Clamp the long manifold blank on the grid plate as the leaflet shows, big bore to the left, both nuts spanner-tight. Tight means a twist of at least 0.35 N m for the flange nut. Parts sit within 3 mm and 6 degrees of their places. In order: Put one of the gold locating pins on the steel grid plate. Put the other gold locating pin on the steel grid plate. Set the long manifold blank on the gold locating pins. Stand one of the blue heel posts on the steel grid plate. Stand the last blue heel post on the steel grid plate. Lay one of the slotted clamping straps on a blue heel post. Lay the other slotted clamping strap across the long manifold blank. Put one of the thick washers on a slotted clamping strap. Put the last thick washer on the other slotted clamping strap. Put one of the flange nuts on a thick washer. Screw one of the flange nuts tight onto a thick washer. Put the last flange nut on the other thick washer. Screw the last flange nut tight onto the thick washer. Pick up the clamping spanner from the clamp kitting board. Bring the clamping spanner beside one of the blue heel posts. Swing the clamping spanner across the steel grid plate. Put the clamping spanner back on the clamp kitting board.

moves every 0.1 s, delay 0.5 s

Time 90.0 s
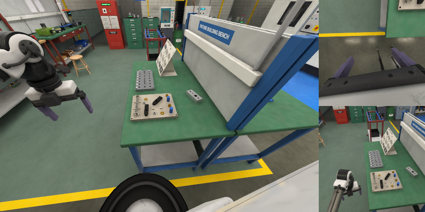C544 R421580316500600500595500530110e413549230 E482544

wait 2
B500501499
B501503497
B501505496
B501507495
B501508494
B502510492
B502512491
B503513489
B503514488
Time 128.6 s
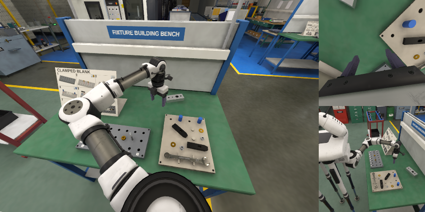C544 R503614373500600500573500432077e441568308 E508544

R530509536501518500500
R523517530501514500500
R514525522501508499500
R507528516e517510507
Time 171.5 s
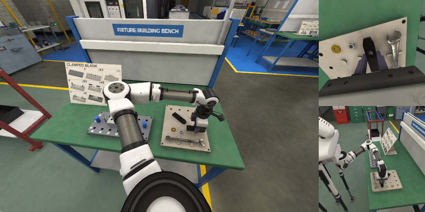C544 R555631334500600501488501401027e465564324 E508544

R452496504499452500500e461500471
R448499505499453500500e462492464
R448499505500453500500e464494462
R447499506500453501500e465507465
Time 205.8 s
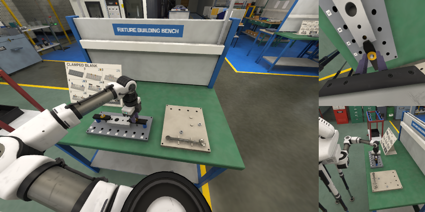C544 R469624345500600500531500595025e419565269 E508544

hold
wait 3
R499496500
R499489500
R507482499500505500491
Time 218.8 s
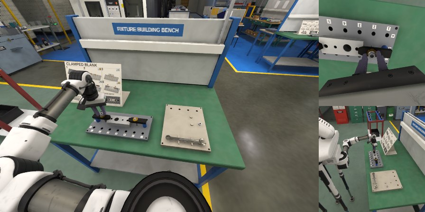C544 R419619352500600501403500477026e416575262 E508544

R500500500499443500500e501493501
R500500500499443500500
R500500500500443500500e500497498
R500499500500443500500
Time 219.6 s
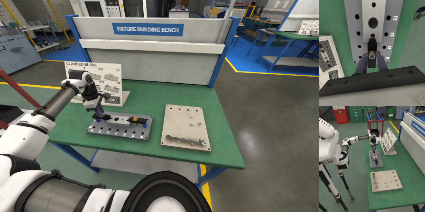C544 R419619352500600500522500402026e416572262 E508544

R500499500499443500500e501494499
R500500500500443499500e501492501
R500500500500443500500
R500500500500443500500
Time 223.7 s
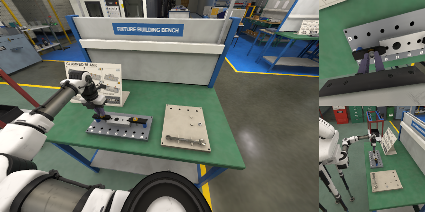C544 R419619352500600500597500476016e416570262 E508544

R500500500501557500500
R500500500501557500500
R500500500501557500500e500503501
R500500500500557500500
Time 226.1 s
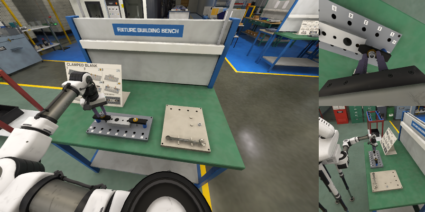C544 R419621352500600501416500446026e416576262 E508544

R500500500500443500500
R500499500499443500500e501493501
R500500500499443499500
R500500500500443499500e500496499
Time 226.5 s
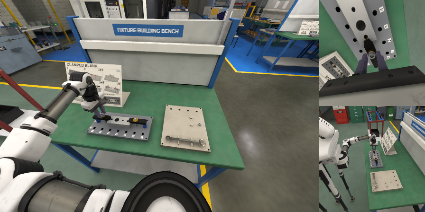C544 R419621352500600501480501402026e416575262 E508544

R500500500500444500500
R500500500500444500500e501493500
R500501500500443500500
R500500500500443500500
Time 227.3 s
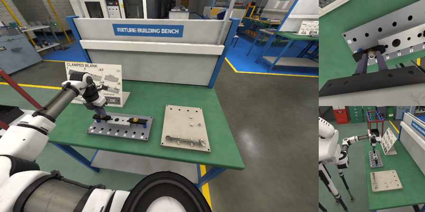C544 R419620352500600501599500484026e416571262 E508544

R500499500500443500500e501492499
R500499500500443499500
R500500500500443500500e501492500
R500501500500443500500
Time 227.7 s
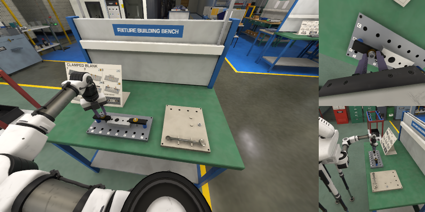C544 R419621352500600500580499560026e416571262 E508544

R500500500500444500500e501493499
R500500500500447499500
R500499500500465500500
R500500500
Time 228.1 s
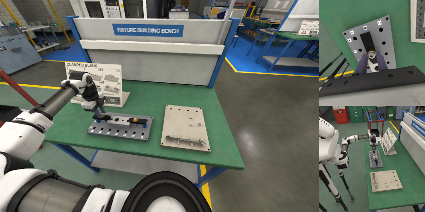C544 R419621352500600501512499599026e416568261 E508544

R500500500500498500500
R500500500500500500474
R500500500
hold
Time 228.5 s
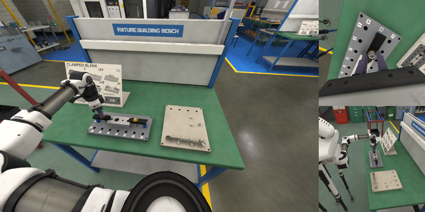C544 R419621352500600501440500580026e417565261 E508544

hold
hold
hold
R500500500500504500500
R500500500500523500500e500501500
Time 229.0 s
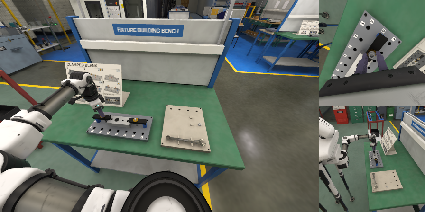C544 R419621352500600501436499577026e417565261 E508544

R500500500500543500500
R500500500500554500500e499505500
R500500500500556500500
R500500500500557500500e499506499
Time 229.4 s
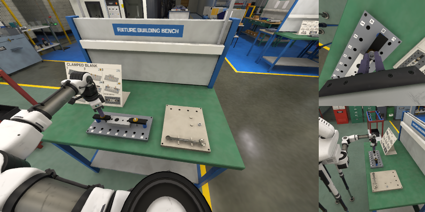C544 R419621352500600501436499577016e417565261 E508544

R500500500500557500500
R500500500500557500500e500504501
R500500500500557500500
R500500500500557500500e499505499
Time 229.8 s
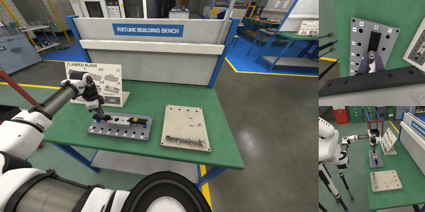C544 R419621352500600501481499598016e417567261 E508544

R500500500501557500500
R500500500501557500500e499504500
R500500500500557500500
R500500500500557500500e500503500
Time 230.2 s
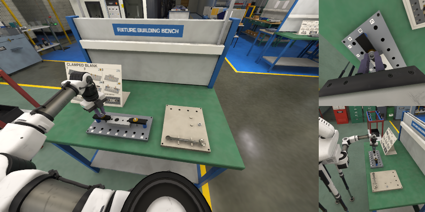C544 R419620352500600500557500582016e416569261 E508544

R500500500500557500500
R500500500500557500500e500503499
R500500500501557500500
R500500500501557500500e500501501
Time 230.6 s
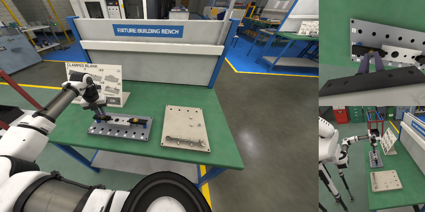C544 R419622352500600501599500515016e416572261 E508544

R501500500500557500500
R501500500500557500500e500502500
R501500500501557500500
R501500500501557500500e500501501
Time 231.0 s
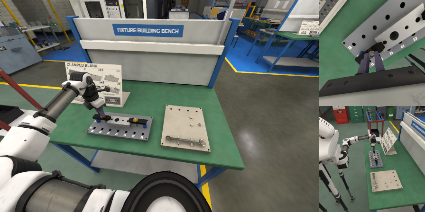C544 R419621352500600500579500439016e416574262 E508544

R500500500500557500500
R501500500500557500500e500501501
R501500500500557500500
R501500500500557500500e500501501
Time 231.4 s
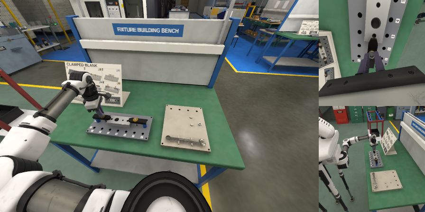C544 R419621352500600500511500401016e416574262 E508544

R500500500500553500500
R500500500500535500500
hold
hold
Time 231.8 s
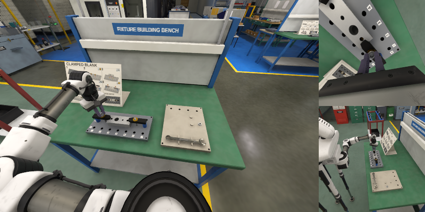C544 R419620352500600500436500423016e416575262 E508544

hold
R500500500500500499510
hold
hold
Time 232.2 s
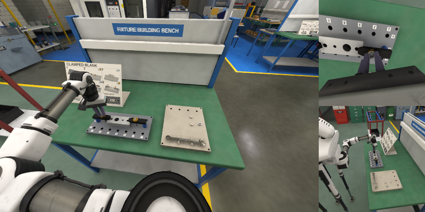C544 R419620352500600500402500482016e416576262 E508544

hold
hold
hold
R500500500500488500500
R500500500500467500500e500495500
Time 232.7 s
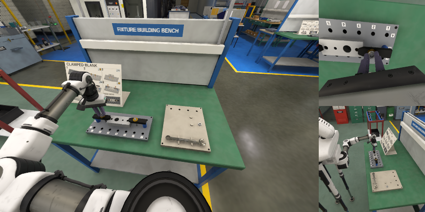C544 R419620352500600500401500484016e416576262 E508544

R500500500500450500500
R500500500500444500500
R500501500500443500500e500498499
R500500500499443500500
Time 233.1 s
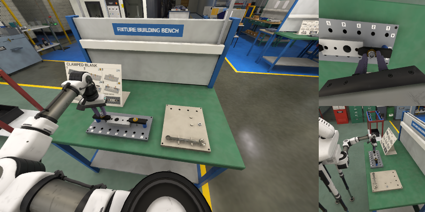C544 R419620352500600500401501484026e416576262 E508544

R500499499499443500500e500496499
R500500500500443500500
R500500500500443500500e500497499
R500501500500443500500
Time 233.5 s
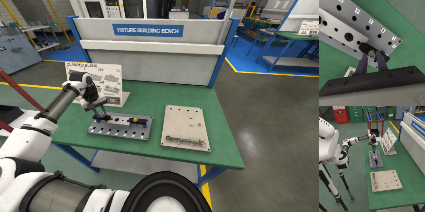C544 R419621352500600501428501431026e416576262 E508544

R500499500499443500500e501493501
R500500500499443500500
R500500500500443500500e500496499
R500500500500443500500
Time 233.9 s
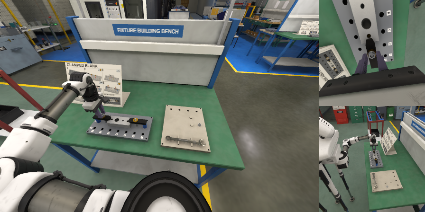C544 R419622352500600501500501400026e416576262 E508544

R500500500500443500500e500495498
R500500500500443500500
R500500500500444500500e501492500
R500500500500444499500
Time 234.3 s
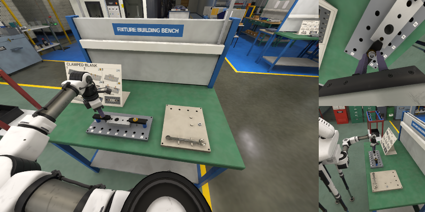C544 R419620352500600500572500431026e416573262 E508544

R500500500500443499500
R500499500500443500500e500496499
R500500500499443500500e501492500
R500500500499443500500
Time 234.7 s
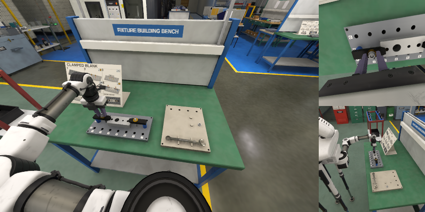C544 R419621352500600501600500504026e416572261 E508544

R500501500500443499500e501494499
R500500500500443500500
R500499499500443500500
R500500500500443500500e501493499
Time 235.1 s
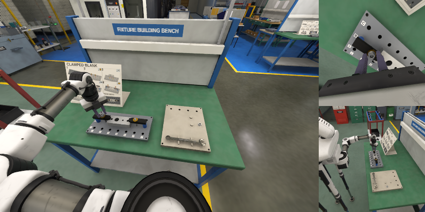C544 R419621352500600501567499575026e416570261 E508544

R500500500500455500500
R500500500500477500500
hold
hold
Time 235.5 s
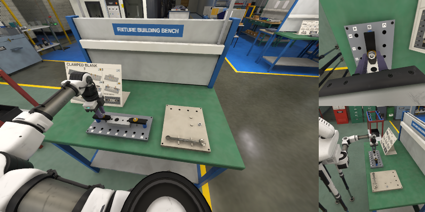C544 R419621352500600500492500600026e417567261 E508544

R500500500500500500474
hold
hold
hold
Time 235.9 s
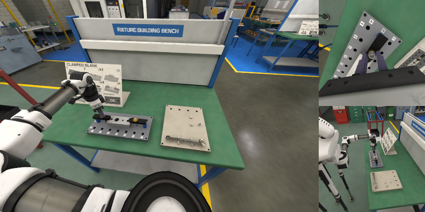C544 R419621352500600501437499577026e417565261 E508544

hold
hold
R500500500500512500500
R500500500500534500500e499505499
R500500500500550500500
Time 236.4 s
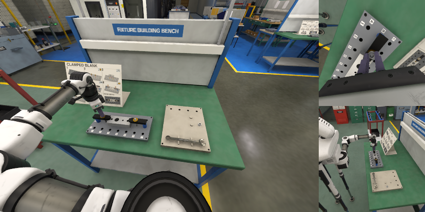C544 R419621352500600501436499577016e417565261 E508544

R500500500500556500500e499506499
R500500500500557500500
R500500500500557500500e500503501
R500500500500557500500
R500500500500557500500e499505499
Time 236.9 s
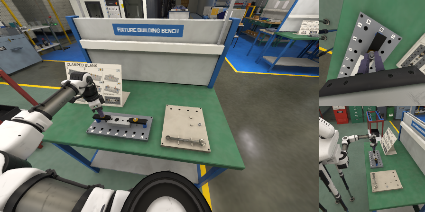C544 R419621352500600501453499589016e417566261 E508544

R500500500501557500500
R500500500501557500500e499505500
R500500500500557500500
R500500500500557500500e500503500
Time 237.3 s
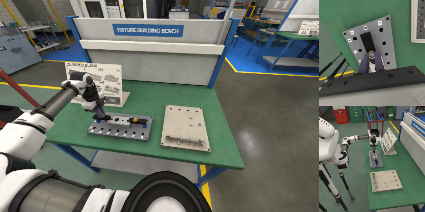C544 R419621352500600500531500595016e416569261 E508544

R500500500500557500500
R500500500500556500500e500502500
R500500500500556500500
R500500500501557500500e500501501
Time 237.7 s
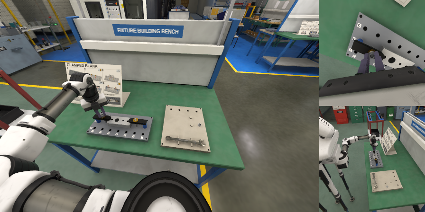C544 R419622352500600501590500543016e416572261 E508544

R500500500501557500500
R500500500501557500500
R500500500500557500500e500502502
R500500500500557500500
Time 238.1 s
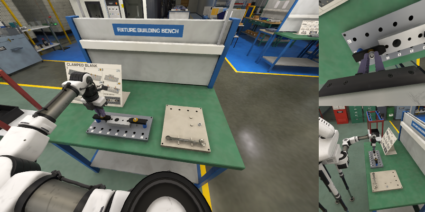C544 R419621352500600500594500465016e416573262 E508544

R500500500501557500500e500500501
R500500500501557500500
R500500500501557500500
R500500500501557500500e499503499
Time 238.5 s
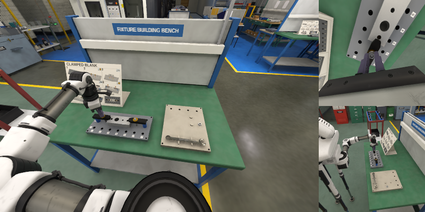C544 R419621352500600501540500408016e416574262 E508544

R500500500501557500500
R500500500500557500500e500500499
R500500500500545500500
R500500500500523500500
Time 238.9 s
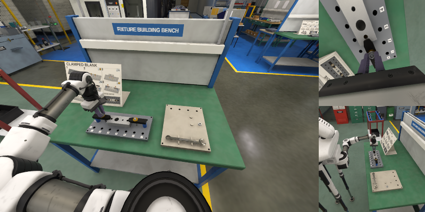C544 R419620352500600500462500408016e416574262 E508544

R500500500500507500500
hold
hold
R500500500500500500510
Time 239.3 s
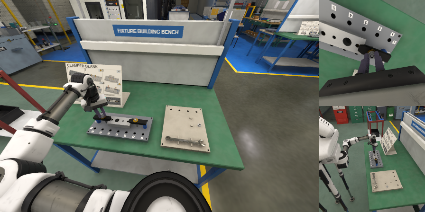C544 R419622352500600501407500464016e416577262 E508544

hold
hold
hold
hold
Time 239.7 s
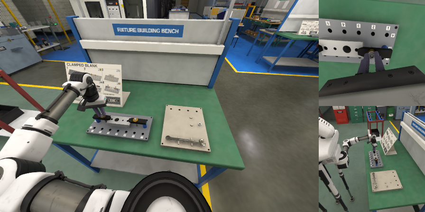C544 R419621352500600501401500484016e416577262 E508544

hold
R500500500500488500500
R500500500500468500500e500497499
R500500500500453500500
R500500500500447500500e500496498
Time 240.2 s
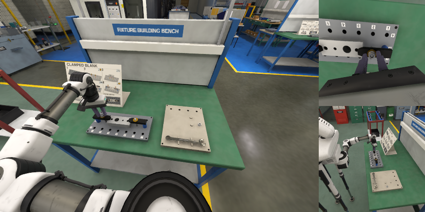C544 R419621352500600501401500484026e416577262 E508544

R500500500500446500500
R500499500500446500500
R500499500500446500500e500498499
R500500500500446500500
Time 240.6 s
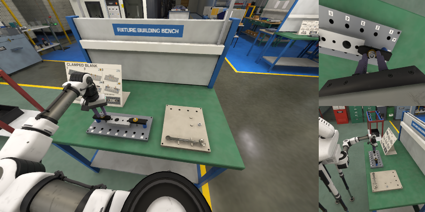C544 R419621352500600501410500457026e416577262 E508544

R500500500499446500500e501494500
R500500500500447499500
R500500500500447500500e500497499
R500500500500446500500
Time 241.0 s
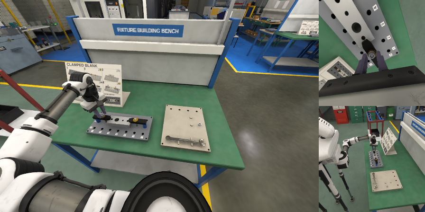C544 R419621352500600501464501407026e416576262 E508544

R500500500499446500500e500496499
R500501500500446499500
R500500500500446500500e501493500
R500500500500446500500
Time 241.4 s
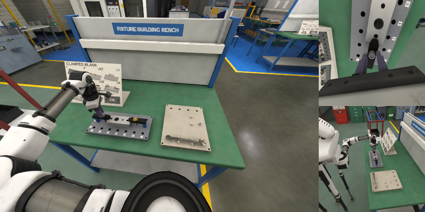C544 R419620352500600501538501408026e416573262 E508544

R500499500499447500500
R500499500500447499500e500495500
R500501500500446499500
R500500500500446500500
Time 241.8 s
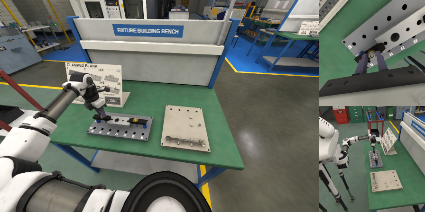C544 R419622352500600501592500460026e416574262 E508544

R500501500499446500500e501494501
R500500500500446500500
R500499500500458500500
R500500500500478500500
